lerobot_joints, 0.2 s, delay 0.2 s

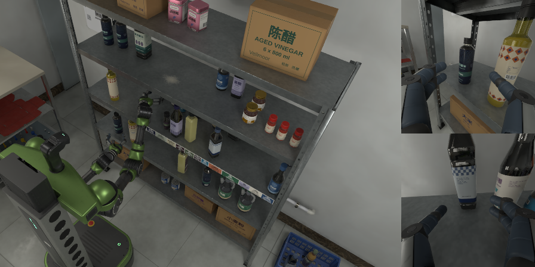R joints -21 59 80 26 -64 83, 851 70 1033, 97 5 -25, 5 -100 0, 79, tips 0 -49 146, 12 47 146, -12 47 147. L joints -14 -8 122 -33 -27 120, 602 233 739, 76 64 0, 64 -76 0, 79, tips 0 49 146, 12 -47 146, -12 -48 146. Torso joints 272. Base. Camera -380 -951 2442, 59 31 -74, 54 -84 8
{"right_j1.pos": -20.5, "right_j2.pos": 59.4, "right_j3.pos": 79.9, "right_j4.pos": 25.6, "right_j5.pos": -63.8, "right_j6.pos": 82.8, "right_grip.pos": 62, "right_thumb_x.pos": 0.0, "right_thumb_y.pos": -48.7, "right_thumb_z.pos": 145.6, "right_index_x.pos": 11.5, "right_index_y.pos": 47.2, "right_index_z.pos": 146.4, "right_middle_x.pos": -11.5, "right_middle_y.pos": 47.1, "right_middle_z.pos": 146.7, "left_j1.pos": -14.4, "left_j2.pos": -8.1, "left_j3.pos": 121.7, "left_j4.pos": -33.1, "left_j5.pos": -27.3, "left_j6.pos": 120.2, "left_grip.pos": 63, "left_thumb_x.pos": 0.0, "left_thumb_y.pos": 48.5, "left_thumb_z.pos": 145.8, "left_index_x.pos": 11.5, "left_index_y.pos": -47.4, "left_index_z.pos": 146.5, "left_middle_x.pos": -11.5, "left_middle_y.pos": -47.7, "left_middle_z.pos": 146.3, "t1.pos": 272.2, "forward.pos": 0.0, "left.pos": 0.0, "turn_left.pos": 0.0}

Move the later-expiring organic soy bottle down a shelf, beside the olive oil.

{"right_j1.pos": -19.7, "right_j2.pos": 65.8, "right_j3.pos": 65.3, "right_j4.pos": 27.7, "right_j5.pos": -56.6, "right_j6.pos": 78.7, "right_grip.pos": 62, "right_thumb_x.pos": 0.0, "right_thumb_y.pos": -49.1, "right_thumb_z.pos": 145.6, "right_index_x.pos": 11.5, "right_index_y.pos": 47.4, "right_index_z.pos": 146.4, "right_middle_x.pos": -11.5, "right_middle_y.pos": 47.3, "right_middle_z.pos": 146.4, "left_j1.pos": -14.4, "left_j2.pos": -8.1, "left_j3.pos": 121.7, "left_j4.pos": -33.1, "left_j5.pos": -27.3, "left_j6.pos": 120.2, "left_grip.pos": 62, "left_thumb_x.pos": 0.0, "left_thumb_y.pos": 48.5, "left_thumb_z.pos": 145.8, "left_index_x.pos": 11.5, "left_index_y.pos": -47.5, "left_index_z.pos": 146.5, "left_middle_x.pos": -11.5, "left_middle_y.pos": -47.4, "left_middle_z.pos": 146.3, "t1.pos": 272.2, "forward.pos": 0.1, "left.pos": -0.1, "turn_left.pos": 0.0}
